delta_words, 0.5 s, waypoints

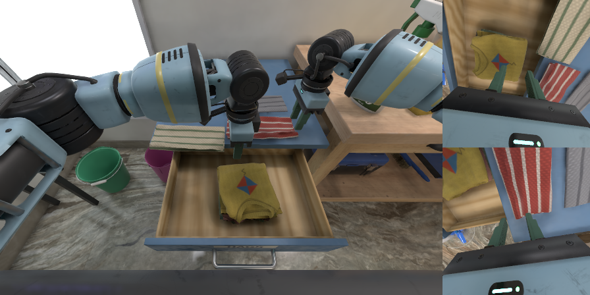R 238 374 400, -1 100 0, -1 0 100, 39. L 42 374 293, 0 100 2, -3 -2 100, 41. Base. Head 0 52. Camera 570, 0 79 62, 100 0 0

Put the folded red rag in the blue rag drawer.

R left 13 down 22 away 25 tipaway 0 L right 15 down 26 away 121 tipnear 1 ccw 1 B500500500
